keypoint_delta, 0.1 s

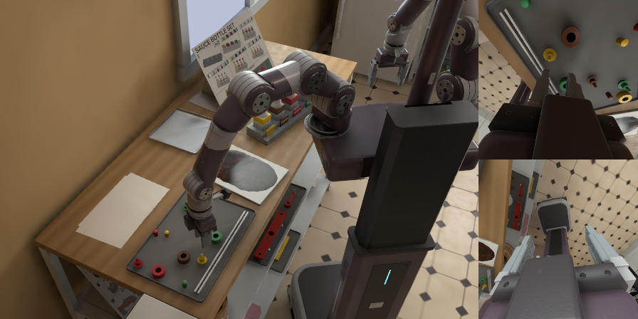R 516 902 1374, 0 100 0, 99 0 12, 94. L -100 1081 828, 0 100 2, -49 -1 87, 32. Base. Camera 1165, 0 68 73, 100 0 0

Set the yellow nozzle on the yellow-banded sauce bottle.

R500500500500500499500500499 L495510475500501496500500496 B500500500
